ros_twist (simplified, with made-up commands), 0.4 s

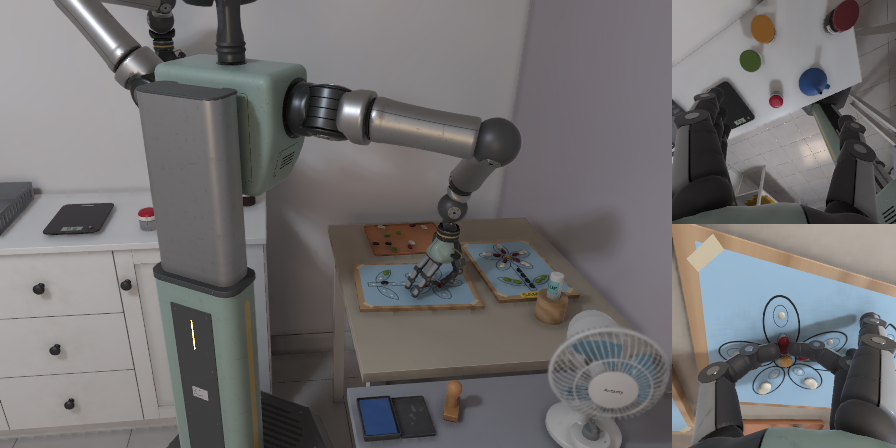R 300 -460 24, -5 4 -100, -72 69 6, 7, tips 0 -14 128, 23 88 141, 0 11 131, -23 83 143. L 341 443 427, 0 0 -100, 0 -100 0, 126, tips 0 76 145, 23 -74 147, 0 -74 147, -23 -74 147. Base. Camera -989 -733 839, 82 37 -44, 42 -91 1

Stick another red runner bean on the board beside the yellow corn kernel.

right_twist: {linear: {x: 0.001, y: 0.001, z: -0.022}, angular: {x: 0.00, y: 0.00, z: 0.00}}
right_gripper: {position: 0.006}
right_thumb: {thumb_x: 0.000, thumb_y: -0.009, thumb_z: 0.004}
right_index: {index_x: 0.000, index_y: 0.000, index_z: 0.000}
right_middle: {middle_x: 0.000, middle_y: 0.013, middle_z: 0.006}
right_ring: {ring_x: 0.000, ring_y: 0.000, ring_z: 0.000}
left_twist: {linear: {x: 0.000, y: 0.000, z: 0.000}, angular: {x: 0.00, y: 0.00, z: 0.00}}
left_gripper: {position: 0.126}
left_thumb: {thumb_x: 0.000, thumb_y: 0.000, thumb_z: 0.000}
left_index: {index_x: 0.000, index_y: 0.000, index_z: 0.000}
left_middle: {middle_x: 0.000, middle_y: 0.000, middle_z: 0.000}
left_ring: {ring_x: 0.000, ring_y: 0.000, ring_z: 0.000}
cmd_vel: {linear: {x: 0.000, y: 0.000}, angular: {z: 0.000}}
